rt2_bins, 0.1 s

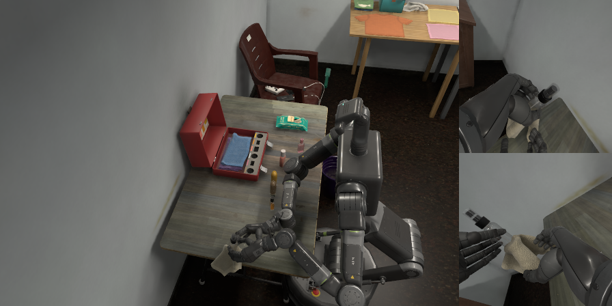R 441 334 837, 31 90 -30, 95 -32 0, 65, tips 15 6 124, 21 86 125, 4 87 125, -13 88 122, -27 87 110. L 473 389 925, 81 -39 -43, -36 -92 16, 27, tips 9 -26 124, 22 -66 125, 3 -70 126, -13 -68 122, -27 -64 109. Base. Camera 248 1167 2257, 19 -68 -71, -97 -23 -4

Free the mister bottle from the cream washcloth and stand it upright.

0 129 131 127 127 128 128 83 128 128 128 128 128 128 128 128 128 128 128 128 128 128 128 128 126 128 128 128 128 223 128 128 128 128 128 128 128 128 128 128 128 128 128 128 128 128 128 128
